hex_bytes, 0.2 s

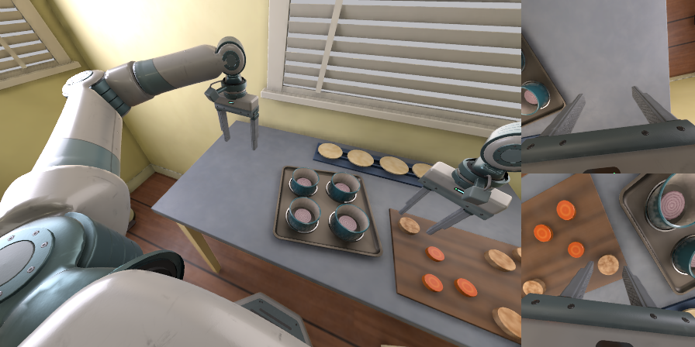R 442 448 237, 0 100 0, -57 0 82, 63. L -72 376 504, 0 100 0, -89 0 45, 103. Base. Camera 503, 0 73 68, 100 0 0

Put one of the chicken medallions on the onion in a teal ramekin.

8027FF88380080080082680080080080080080032C800800800
